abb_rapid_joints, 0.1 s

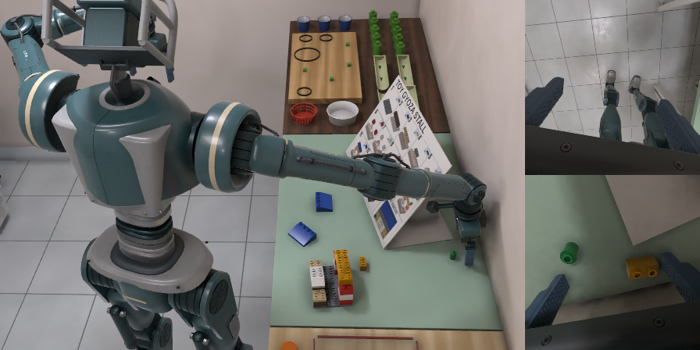R joints 48 61 -80 28 -73 52 -148, 390 -686 19, 10 -8 -99, 94 32 7, 110. L joints 101 51 -89 109 100 -97 59, 428 213 353, 0 0 -100, 0 -100 0, 110. Torso joints 507. Base. Camera -821 -687 1257, 69 32 -65, 38 -92 -6
T_ROB_R: MoveAbsJ [47.8,60.9,-80.4,28.3,-73.1,52.2,-147.8], vmax, fine, tool0;
T_ROB_R: g_MoveTo 110.0;
T_ROB_L: MoveAbsJ [100.8,51.0,-88.8,109.0,99.7,-96.8,58.6], vmax, fine, tool0;
T_ROB_L: g_MoveTo 110.0;
Set_torso [507.1];
Set_base [0.0,0.0,0.0];

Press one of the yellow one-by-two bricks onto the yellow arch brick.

T_ROB_R: MoveAbsJ [48.1,60.7,-80.9,27.8,-73.6,53.1,-147.6], vmax, fine, tool0;
T_ROB_R: g_MoveTo 70.0;
Set_base [0.0,0.2,0.0];
